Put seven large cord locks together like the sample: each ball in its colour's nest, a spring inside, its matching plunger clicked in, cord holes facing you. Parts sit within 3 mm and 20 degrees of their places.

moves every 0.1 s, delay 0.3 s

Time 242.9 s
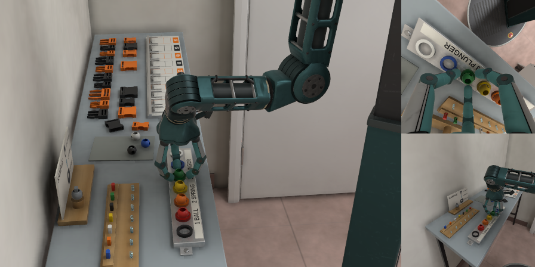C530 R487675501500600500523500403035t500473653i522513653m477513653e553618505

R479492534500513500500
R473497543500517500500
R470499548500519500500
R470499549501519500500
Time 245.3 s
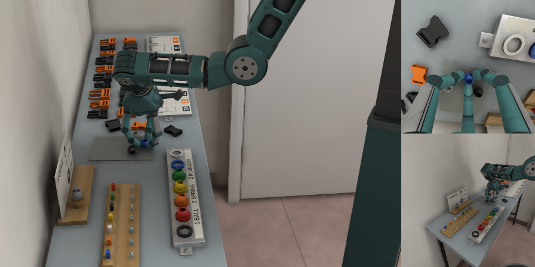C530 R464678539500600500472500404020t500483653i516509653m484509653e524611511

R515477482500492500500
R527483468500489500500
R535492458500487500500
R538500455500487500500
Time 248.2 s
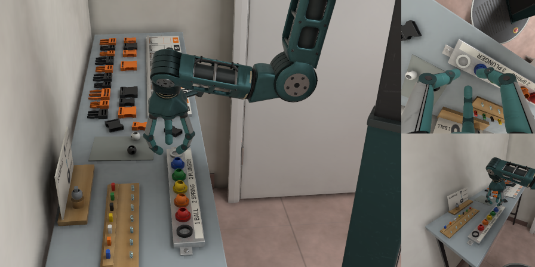C530 R479669521500600500510500400036t500474652i523513652m477513652e546617506

R469503537501488501500
R478506526501491501500
R487508515500494501500
R494506506
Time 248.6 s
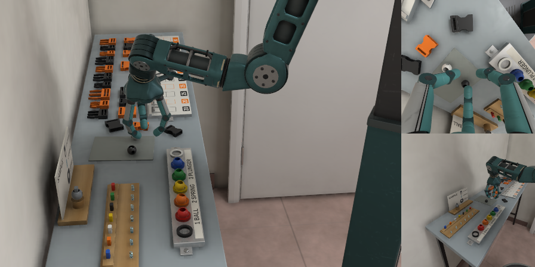C530 R463668539501600499529499404036t500474652i523513652m477513652e533614511

hold
R500501500
hold
R500502500t500503500i498499500m502499500
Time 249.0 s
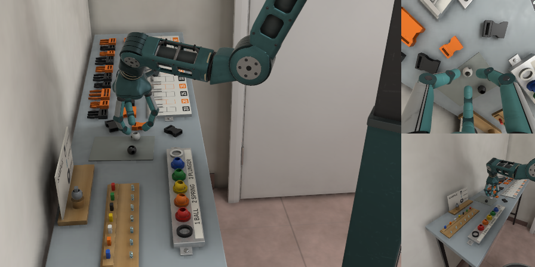C530 R457671547500600499539499408036t500474652i523513652m477513652e527612514

R500512500t500505500i496498500m504498500
R500521499m504498500
R500517499t500505500i496498500m504498500
R500507500t500505500i496498500m504498500
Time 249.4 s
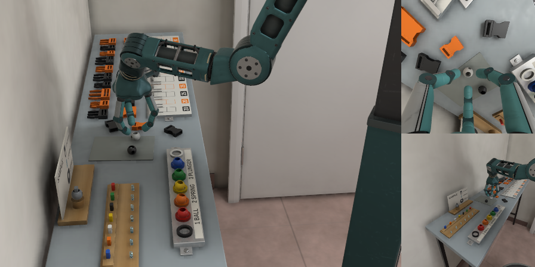C530 R457672548500600500538500408035t500474652i523513652m477513652e527612514

Rt500505500i496498500m504498500
Rt500505500i496498500m504497500
Rt500499500i501500500m502499500
R500499500t500503499i495497498m504498498
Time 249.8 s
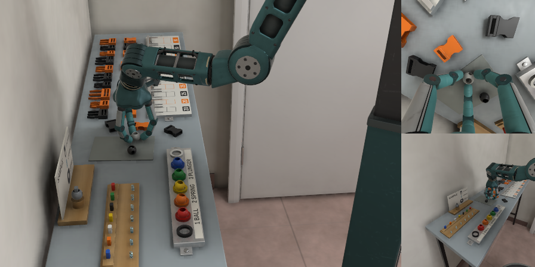C530 R457678547500600500539500408024t500481652i518510652m482510653e527612514

R500493500t500506496i491495495m508495495
R502485499500501500500t500507497
R510479492500506500500
R520477483500512500500t500505498
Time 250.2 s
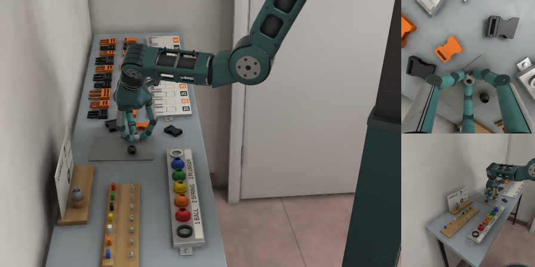C530 R457678547500600500538500408021t500483653i517510653m484509653e527612514

R534483472500517500500m507496497
R544492463500520499500
R547500461500521499500
R544505464500520499500
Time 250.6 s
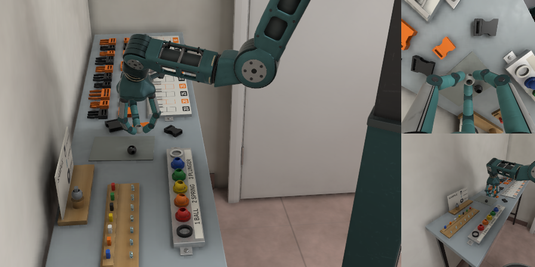C530 R461670544500600500530500405018t500484652i517510652m485509652e531613512

R531511475500515499500
R518515486499510499500
R507511495
hold
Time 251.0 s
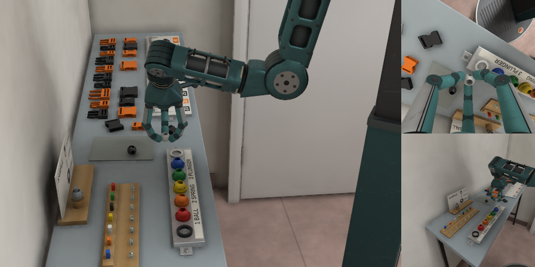C530 R480668528499600501501501400018t500484652i516510652m485509652e546617507

hold
hold
hold
hold
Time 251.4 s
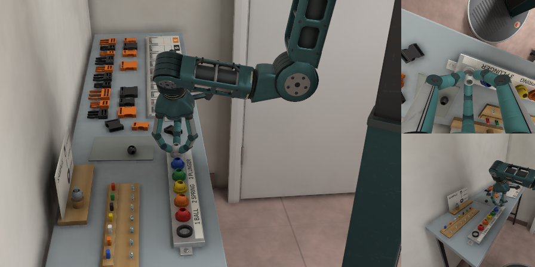C530 R484672525500600500492500400018t500484652i516510652m485509652e549618506

R500505501t500502499i496498498m504498498
R500508502t500501500i499500500m501500500
R500506501t500499500i501500500m499501500
Rt500498500i501501500m498501500
Rt500498500i502501500m498501500
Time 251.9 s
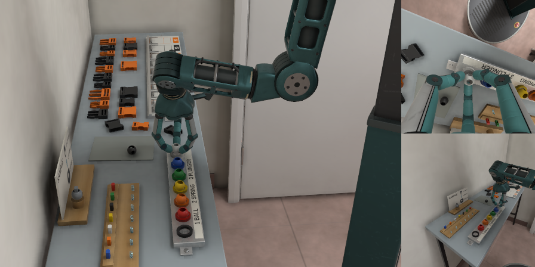C530 R484673525500600500492500400019t500484652i517510652m485509652e549617506

Rt500497500i502501500m498501500
Rt500493500i505503500m495503500
R500499500t500493500i504502500m495503500
R500494500
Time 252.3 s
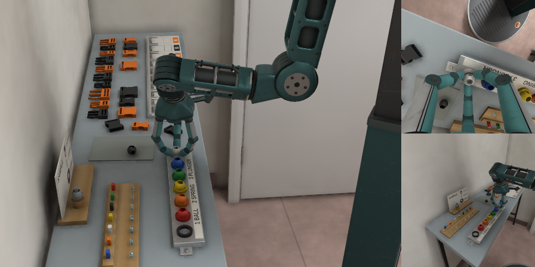C530 R484675525500600500492500400023t500482652i518511652m483510652e549617506

R499489501
R490487502500502500500t500499500
R478487504500504500500
R464491506500506500500
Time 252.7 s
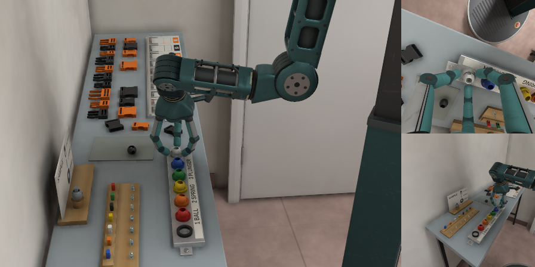C530 R484674525500600500492500400034t500475652i523513652m478513652e549618506

R454496508500507500500
R451500509500507500500
R456502508501507500500
R470505506501505501500
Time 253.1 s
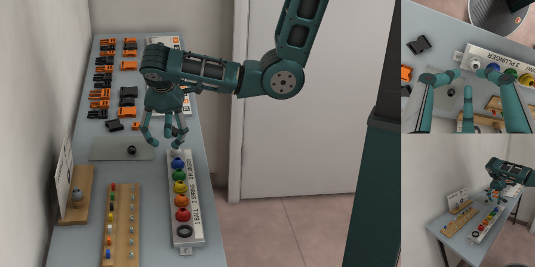C530 R476669527500600500487500401036t500474652i523513653m478513652e539616507

R483507503500503501500
R494506501
hold
hold
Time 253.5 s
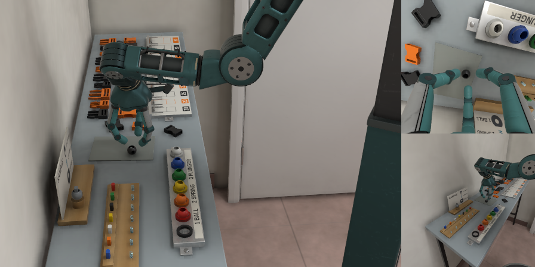C530 R458670530500600500478500402036t500474652i523513653m478513652e520609508

hold
hold
hold
hold
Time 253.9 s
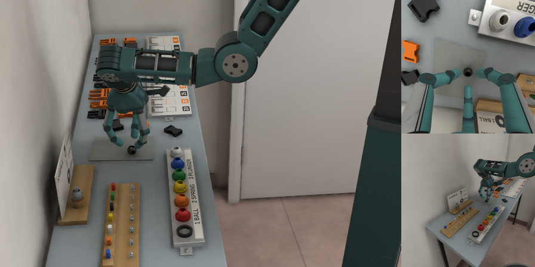C530 R456671531500600500477500403036t500474652i523513653m478513652e518608509

hold
R501511500t500504500i496497500m504498500
R501522500
R500518500t500504500i495497500m504498500
R499507500t500504500i495497500m504498500
Rt500504500i495497500m504498500
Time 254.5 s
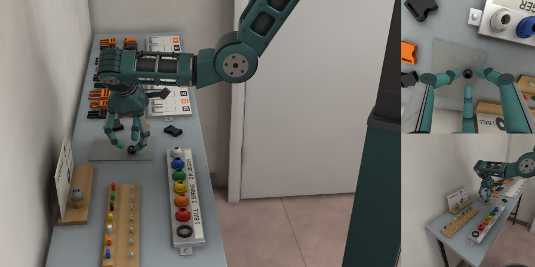C530 R456674530500600500477500403032t500476652i521512653m479512652e518608509

Rt500504500i495497500m504498500
Rt500499500i499499500m504497500
R500499500t500502499i496497498m504498498
R500493500t500506497i491495495m508496496
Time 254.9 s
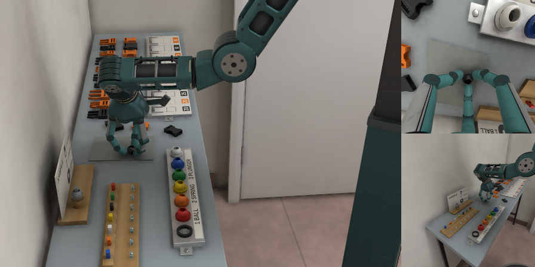C530 R456678530500600500477500403022t500480652i516509653m483510653e517608509

R501486498500499500500i492495495m506496496
R505480490500494500500t500504498i494496497m505497497
R510477479500487500500i495497497
R517483464500481500500i494496497
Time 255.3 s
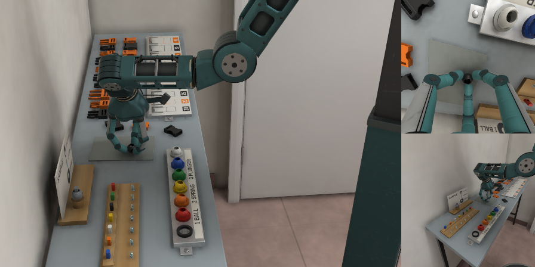C530 R456676530500600500477500403020t500481652i515509653m485509652e517608509

R522491451500477500500t500505498i493496497m506496497
R525497445500475500500t500506498i492495496m507496497
R525500444500475499500
R525501445500475499500i492495496
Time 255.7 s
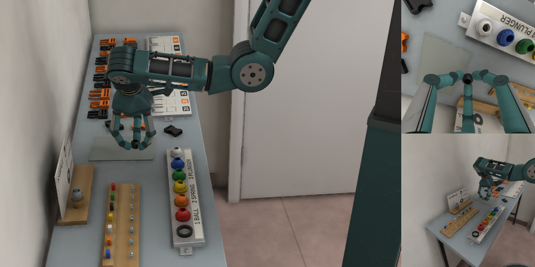C530 R461668519500600500498500400020t500481652i515509652m484509652e525612505

R525501445499475500500i492495496m507495496
R525501444499475500500
R525500444499475500500
R525500444499475499500
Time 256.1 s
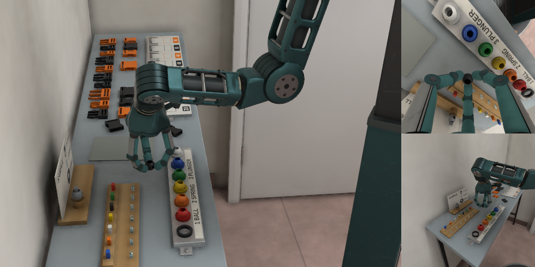C530 R472667495500600501535501406019t500481652i515509652m484509652e539616500

R524501444499475499500
R523504447499476499500
R521507453499479500500
R514511467499484500500
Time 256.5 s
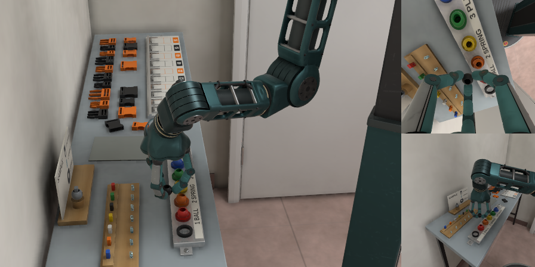C530 R483667471500600501567501425019t500481652i515509652m485509652e546617498

R507513482499490500500
R503509493
R501503498499499499500
hold
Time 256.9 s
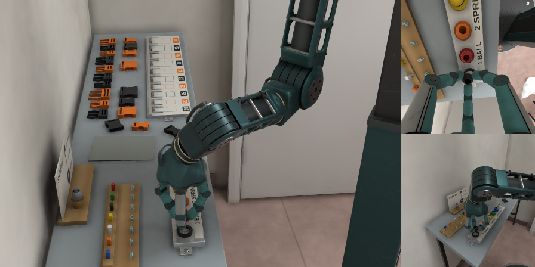C530 R490671454499600501585501447019t500481652i515509652m485509652e548617495

hold
R500504500t500504498i494496497m505497498
R500508500t500501499i498499499m502499499
R500507501t500499500i501500500m499500500
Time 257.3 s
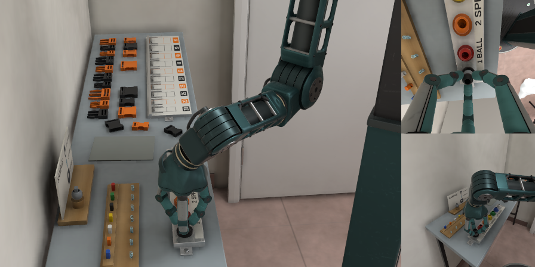C530 R491672453500600500586500449019t500481652i515509652m485509652e548617495

Rt500499500i501501500m499501500
Rt500498500i502501500m499501500
Rt500498500i503502500m498501500
Rt500494500i508504501m495503500
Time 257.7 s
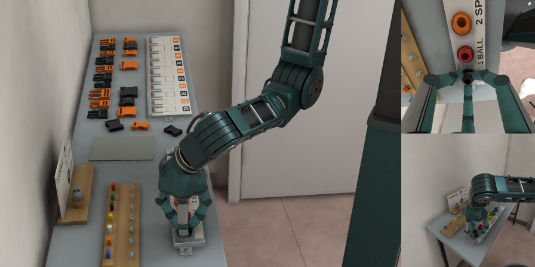C530 R491674453500600500586500449022t500480652i516509652m483510652e548617495

R500499500t500496500i509505501
R500493500t500497500i505503500m496502500
R500486499
R500482500
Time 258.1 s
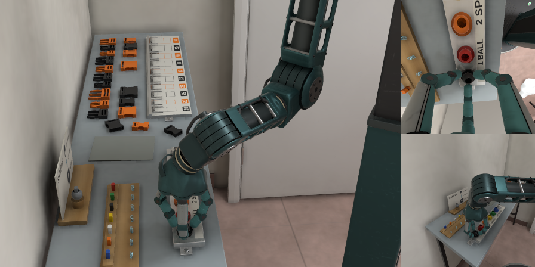C530 R491675453500600500586500448031t500475652i520512652m480511652e548617495

R500482500
R500489500
hold
hold
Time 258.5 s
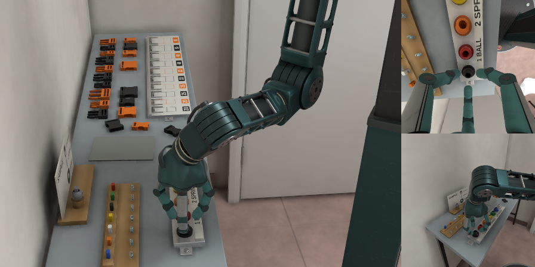C530 R491669453500600500586500449036t500474652i523513652m477513652e548617495

R500500500
Rt500501500i499499500m501500500
R500498501t500503499i496498499m504498499
R500497505499502501500t500501500i499499500m501500500
R500498518496507503500t500502499i497499499m503498499
R500498531493513505500t500499501i501500501m499501501
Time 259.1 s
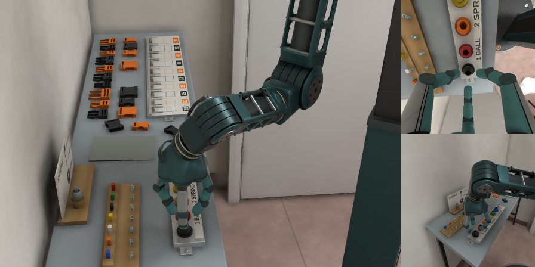C530 R491667453500600500586500448036t500474652i523513652m477513652e548617494

R500498539491516506500
R500499541491517506500
R500500539492517506500
R500500535493515505500
